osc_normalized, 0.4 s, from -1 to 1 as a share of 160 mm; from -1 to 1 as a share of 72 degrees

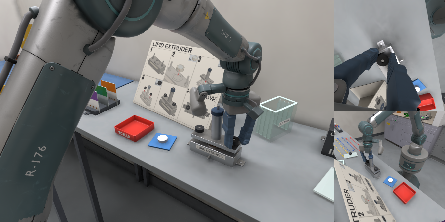R 556 -280 75, 0 0 -100, -44 90 0, 28. Camera -7 -267 473, 84 26 -47, 28 -96 -4

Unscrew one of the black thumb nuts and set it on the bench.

[-0.001, -0.082, 0.000, -0.001, 0.003, 0.690, 0.60]
